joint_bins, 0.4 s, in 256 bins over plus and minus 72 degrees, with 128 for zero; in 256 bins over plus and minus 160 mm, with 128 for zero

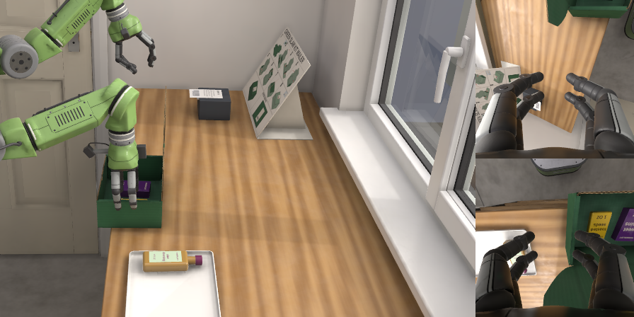R joints -16 -26 80 53 46 -131 -21, 466 -89 119, 6 0 -100, 10 100 0, 62, tips 18 -39 147, 18 39 146, -18 39 147, -18 -39 146. L joints 24 -17 87 61 65 -140 35, 526 351 294, 40 -1 -92, -92 -1 -40, 35, tips 18 25 146, 18 -25 147, -18 -26 146, -18 26 147. Torso joints 750. Base. Camera 424 -1465 954, 19 86 -47, 98 -18 7

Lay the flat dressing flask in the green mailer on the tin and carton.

152 135 121 129 130 127 103 126 128 128 128 128 128 128 128 128 128 128 128 128 128 128 131 125 127 128 128 70 128 128 128 128 128 128 128 128 128 128 128 128 125 128 128 128
